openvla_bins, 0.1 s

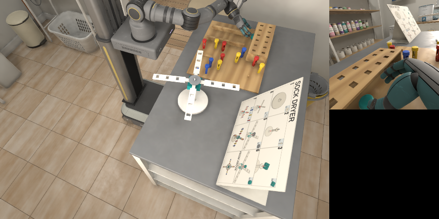R 482 -446 1139, 82 42 39, -20 85 -48, 46, tips 13 10 104, 18 69 105, 3 69 105. Base. Camera 1717, -7 -49 -87

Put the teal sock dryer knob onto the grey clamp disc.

128 129 131 128 129 128 144 128 128 128 128 128 128 128 128 128 128 128 128
